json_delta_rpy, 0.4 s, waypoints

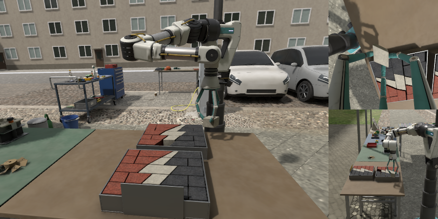R 308 -232 116, 0 0 -100, 41 -91 0, 42, tips 0 -38 199, 20 11 199, -18 11 199. Base. Camera 1026 -657 404, -92 26 -28, 28 96 -2

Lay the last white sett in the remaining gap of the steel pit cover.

{"arm": {"position": {"x": 33.6, "y": -134.8, "z": 0.0}, "rotation": {"roll": -0.2, "pitch": -0.2, "yaw": 6.8}, "grip": 0.16, "thumb": {"thumb_x": 0.0, "thumb_y": 16.9, "thumb_z": -3.3}, "index": {"index_x": -22.3, "index_y": -14.7, "index_z": -9.0}, "middle": {"middle_x": 20.0, "middle_y": -9.7, "middle_z": -6.9}}, "base": {"forward": -0.1, "left": 0.4, "turn_left": 0.0}}
